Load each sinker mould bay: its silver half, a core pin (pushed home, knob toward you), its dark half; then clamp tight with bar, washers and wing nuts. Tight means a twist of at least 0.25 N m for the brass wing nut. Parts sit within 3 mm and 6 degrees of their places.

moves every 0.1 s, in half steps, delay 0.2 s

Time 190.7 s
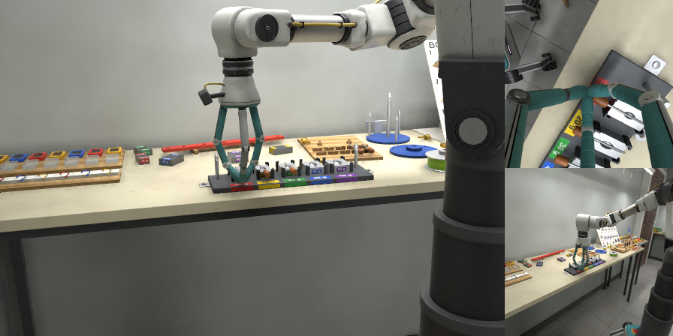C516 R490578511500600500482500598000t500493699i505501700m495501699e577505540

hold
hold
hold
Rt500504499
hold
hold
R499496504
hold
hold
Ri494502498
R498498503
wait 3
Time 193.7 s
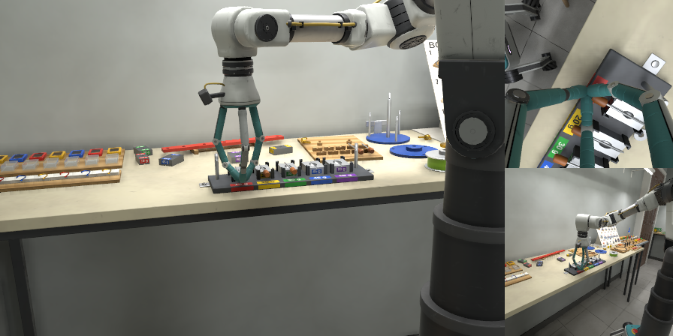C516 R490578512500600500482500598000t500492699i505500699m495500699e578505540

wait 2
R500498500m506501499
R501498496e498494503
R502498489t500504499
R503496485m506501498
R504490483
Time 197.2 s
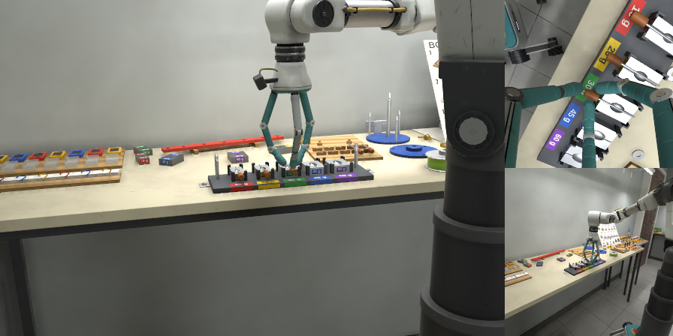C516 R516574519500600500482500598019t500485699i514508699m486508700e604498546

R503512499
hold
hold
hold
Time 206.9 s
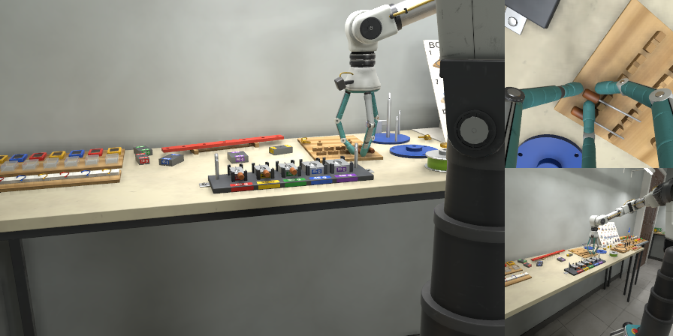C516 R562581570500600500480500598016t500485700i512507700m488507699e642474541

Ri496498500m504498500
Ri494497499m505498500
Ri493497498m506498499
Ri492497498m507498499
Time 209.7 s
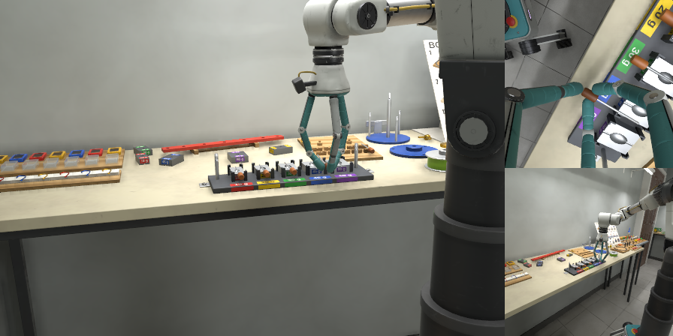C516 R534575515500600500483500599013t500485700i510505701m489505701e619493545

hold
R491498513485498497500
R480496530473494494500
R476494544472496496500
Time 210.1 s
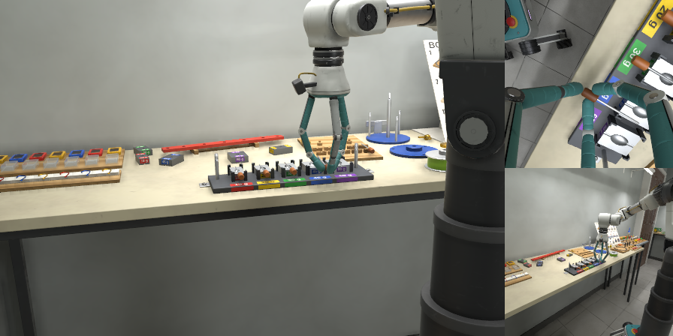C516 R534575515501600499483502598013t500485700i510505701m489505701e619493545

R481494545
R488496537
R493498529
R496500517
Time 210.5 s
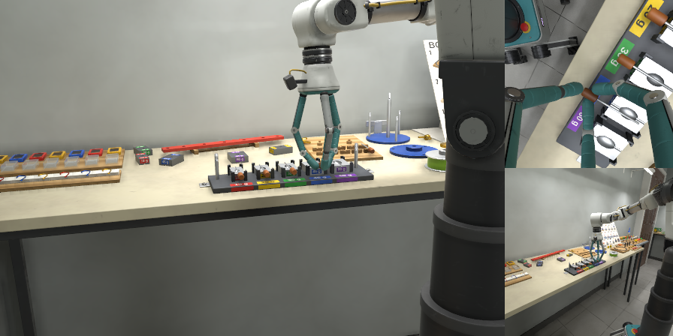C516 R531575521503599486481514597013t500485700i510505701m489505701e618491546

R497504508
R500504500
R501506498
R501506498
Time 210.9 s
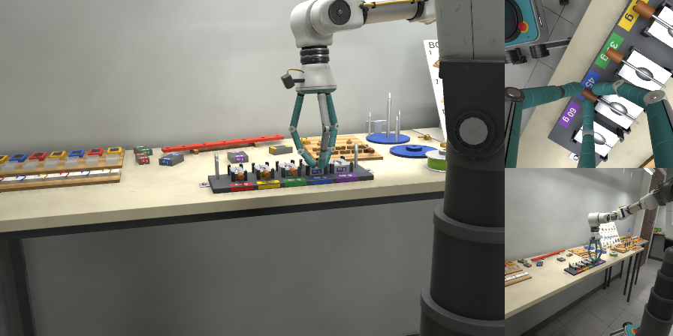C516 R530575523502599486481514597013t500485700i510505701m489505701e618491546

R499508497
R499506497
R499506497
hold
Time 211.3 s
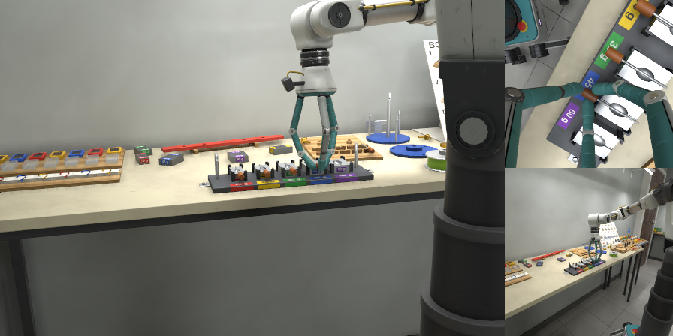C516 R531577523503599486481514597013t500485700i510505701m489505701e618491546

R501504498
Ri494500498
hold
hold
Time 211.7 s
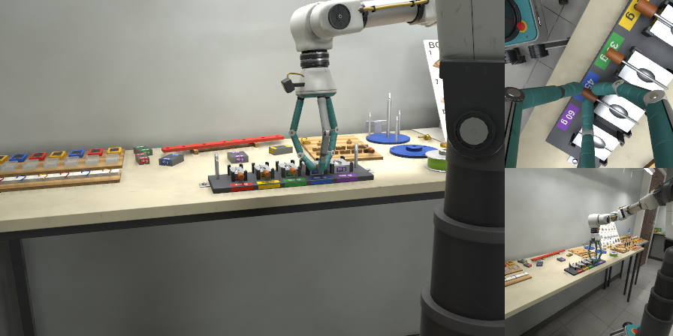C516 R530577523502599486481514597012t500485700i510505700m489504701e618491546

Rm508500498
Rm504500499
Ri496501499
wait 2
R501500496
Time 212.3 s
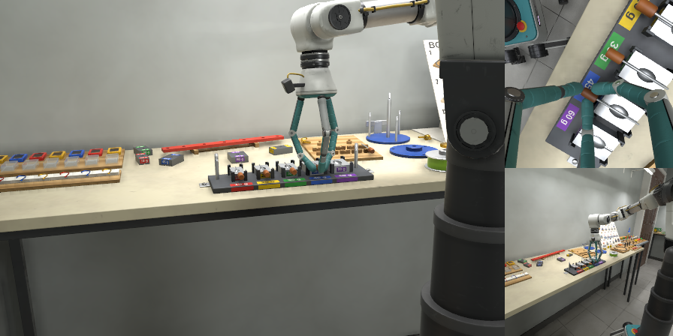C516 R531577523502599486481514597013t500485700i510505700m489504700e618491546

hold
R502500494
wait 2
R501500496
Ri495500499
hold
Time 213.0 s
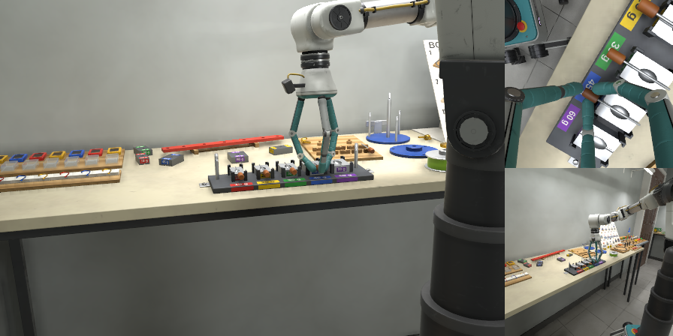C516 R531578523502599486481514597013t500485700i511505700m489505701e618491546

hold
R501498496
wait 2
R501498496
hold
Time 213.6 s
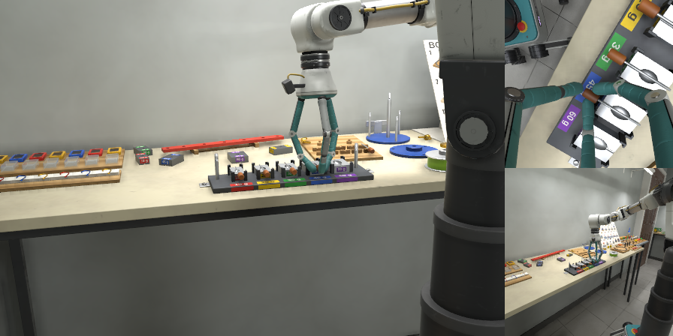C516 R531578522502599486481514597014t500485700i511506700m489505701e618492546

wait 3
R499498497i498500499m502499499
R500498500i500499500m500499500
Rt500499500i501500500m499500500
Rt500498500i501501500m499501500
R498492499t500497500i502502500m498502500
R499488497503500499500t500499500
R501478496515500503500t500501500i502502500m498502500
R503470492528502504500
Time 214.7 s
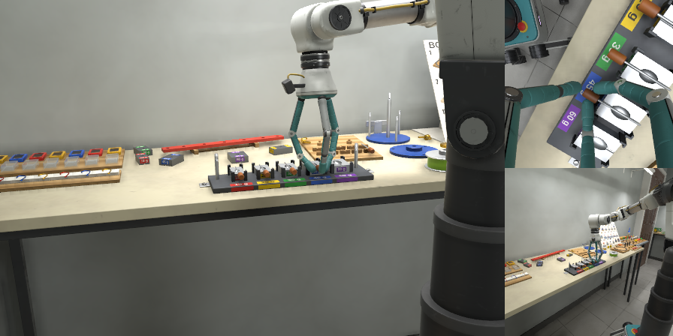C516 R531577523502599486481514597018t500482700i513507700m487506701e618491546

R504472491528502504500
Ri501501500m499501500
Rm500501499
Ri500500499
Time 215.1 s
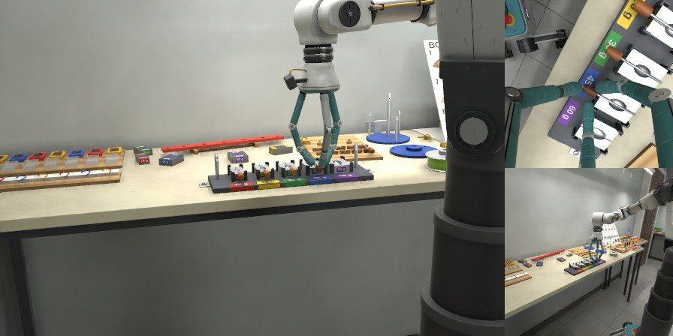C516 R531573523501600499482501598020t500484700i514508700m485508701e618492546

Rm501500499
hold
R500498500t500503500i497499500m503498500
R496498517t500506500i496498500m504498500
R493496536i496498500m504498500
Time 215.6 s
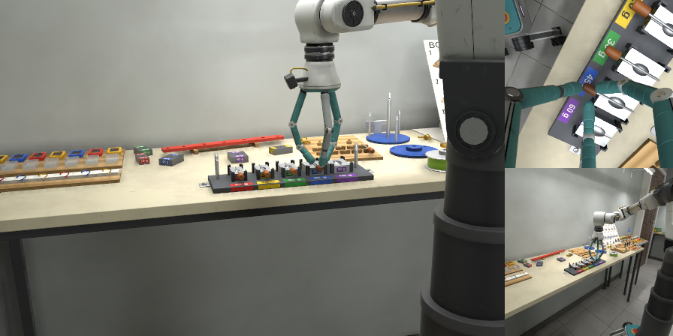C516 R531573523501600500482500598018t500485700i513508699m487507700e618492546

R491498551t500506500i496497500m505498500e508480505
R490502556t500506500i496498500m504497500
R491506547t500506500i496498500m504497500
R494510534t500505500i496498500m504497500
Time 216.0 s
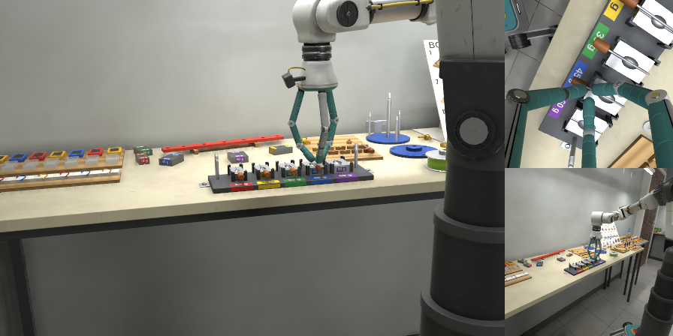C516 R530573529500600500482500598004t500493700i508505699m493504700e618490546

R497510519i496497500m505497500
R497510508t500503499i498498499m503498499
R499512502t500507497i494496497m507496496
R498514499m507496496
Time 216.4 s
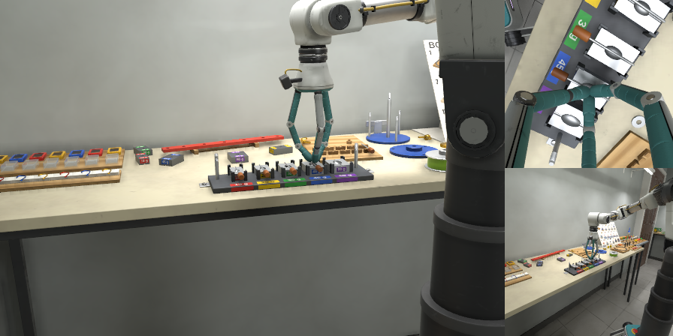C516 R529575534501600500482500598000t500495701i506504700m494503701e618490546

R499520497i494496498m507495497
R499524497
Rt500521491i474483486m527483486
R501522498500500500500t500537480i454472469m546472468
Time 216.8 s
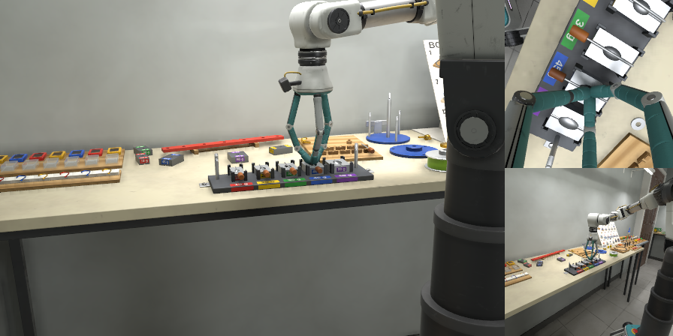C516 R529576534500600500482500598000t500497699i505505700m495504700e618490546

Rt500545472i445467455m556466454
Rt500545473i445466456
hold
R503516499
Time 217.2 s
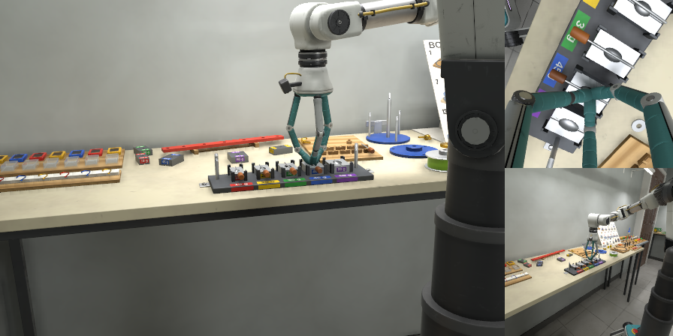C516 R528577534500600500482500598000t500500696i503504698m496504699e618491546

Rt500543475i447467458m555467456
R501510498t500531484i459474471m543474470
R501502496t500505497i486489492m515490491
R499492497t500487503i507501500m494502500
R501480496t500486503i510503501m491504500
R504460498
R511438505t500494502
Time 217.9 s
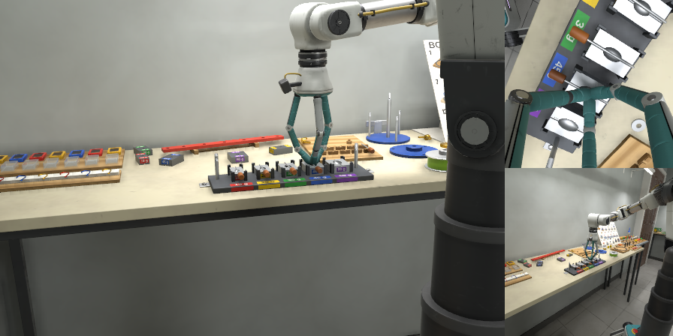C516 R528577534500600500482500598001t500494697i506504698m494504698e618490546

R533422526500502500500t500499500
R559418553500504500500
R586432577500506500500
R604456594500506500500
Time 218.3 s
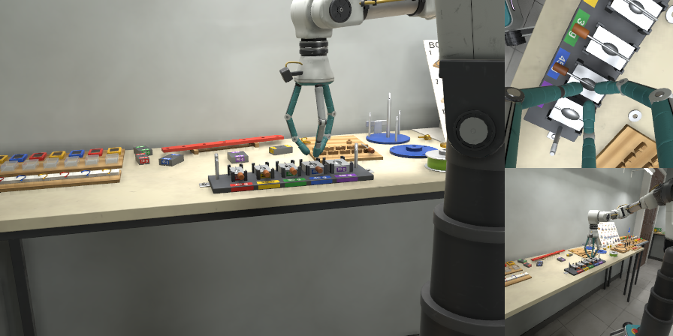C516 R531568536500600500482500598017t500485699i513507699m487508699e623485547

R613484602500506500500
R613508605500508500500
R609532600
R602546593501506498500
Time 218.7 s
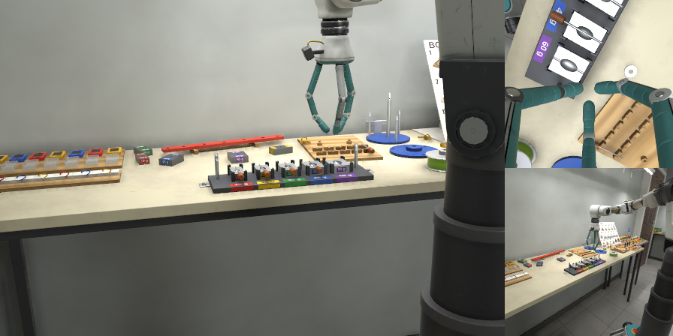C516 R548562553500600500486500599017t500485699i513507699m487508699e638474543

R586548577501506498500
R568542561
R543526537
hold
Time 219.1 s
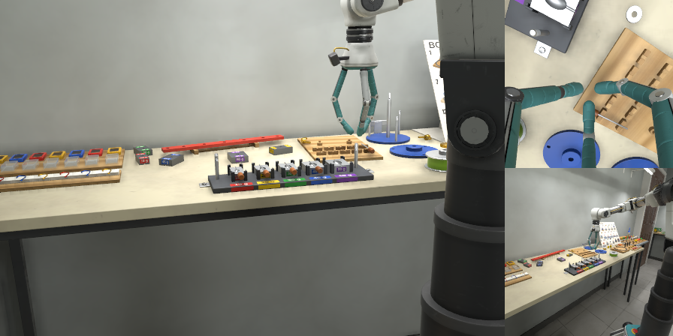C516 R561569565500600499489501599017t500485699i513507699m487508699e646469540

R508504505
hold
hold
hold
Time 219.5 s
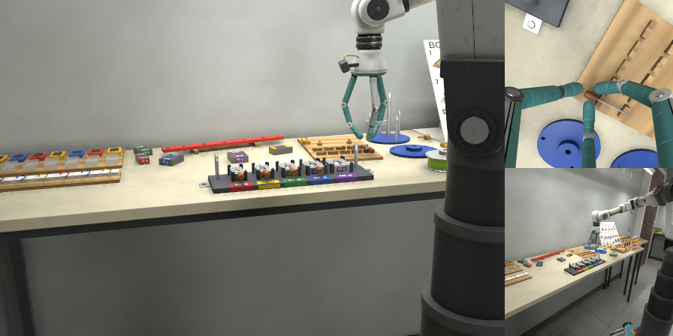C516 R565571568500600500490501599017t500485699i513507699m487508699e647468540

R509508504502498501500
R518518509
R525530514502496501500
R523536512
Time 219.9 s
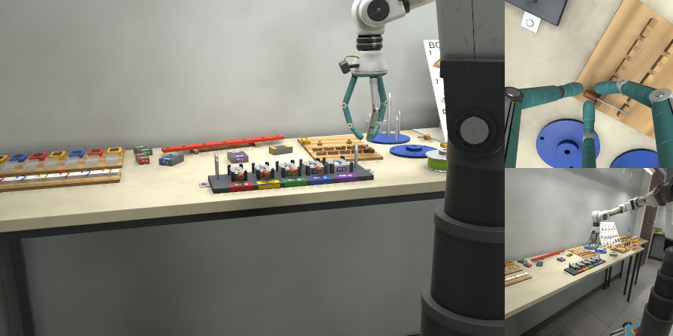C516 R566573569500600500489500599017t500485699i513507699m487508699e647468539

R515540507
R508538503
R503528499
hold
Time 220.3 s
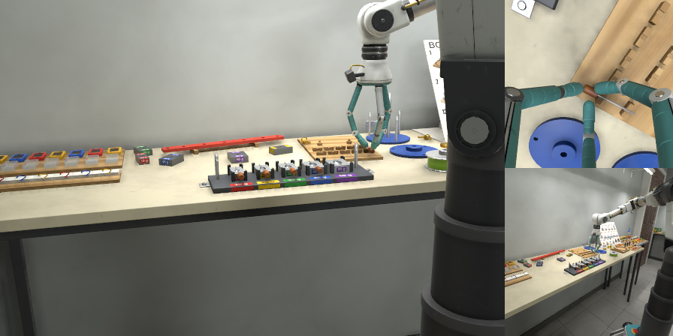C516 R569579571500600500488500599017t500485699i513507699m487508699e647469539

hold
R499500497500500500500
hold
hold
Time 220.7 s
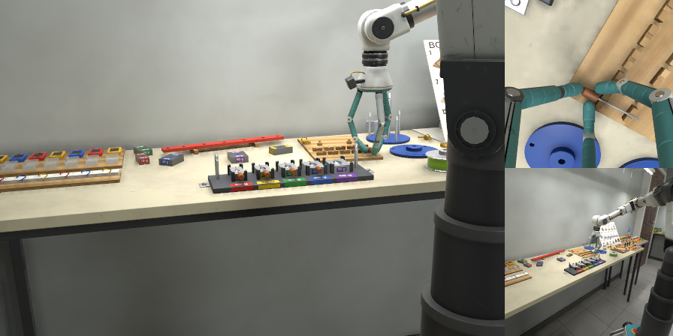C516 R569581571500600500488500599017t500485699i513507699m487508699e647470539

hold
Ri497499501m503498501
hold
Ri496498501m503498501
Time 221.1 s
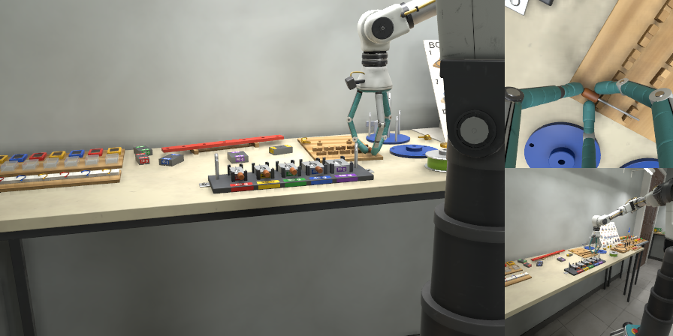C516 R569581571500600500488500599017t500485699i513507700m487507699e647470539

Ri495497499m504498499
Ri494497499m505498499
Ri493497498m506498499
Ri492497497
